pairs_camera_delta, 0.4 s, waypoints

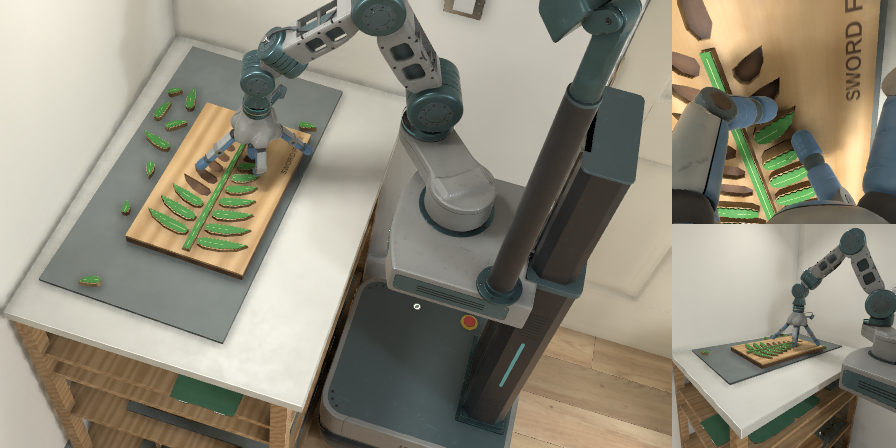R -178 -140 1858, -10 59 80, 26 79 -55, 26, tips 0 -21 158, 118 0 143, 0 24 159, -118 0 143. Base. Camera 1491, 8 -58 -81

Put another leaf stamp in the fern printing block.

position x=-28 y=-37 z=+0 rotation rx=-0.1 ry=+13.8 rz=+15.2 grip=+78 thumb thumb_x=+0 thumb_y=-42 thumb_z=+0 index index_x=+5 index_y=+0 index_z=-5 middle middle_x=+0 middle_y=+43 middle_z=-1 ring ring_x=-5 ring_y=+0 ring_z=-5 | base forward=+0 left=+0 turn_left=+0.0
